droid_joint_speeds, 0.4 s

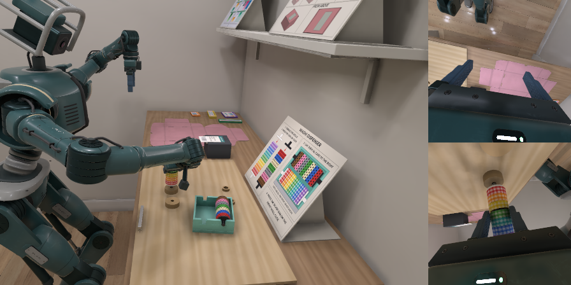R joints 84 50 -94 88 -42 68 97, 460 -130 105, -23 74 -63, -96 -29 1, 42. L joints 138 78 -99 124 -60 115 -129, 288 331 293, 0 0 -100, 0 100 0, 110. Torso joints 331. Base. Camera 414 -1104 581, 17 92 -36, 99 -16 7

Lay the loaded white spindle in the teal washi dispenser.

[0.32, -0.40, -0.04, -0.54, -0.46, 0.97, -0.84, 0.70, 0.00, 0.00, 0.00, 0.00, 0.00, 0.00, 0.00, 0.00, 0.000, 0.000, 0.000, 0.000]
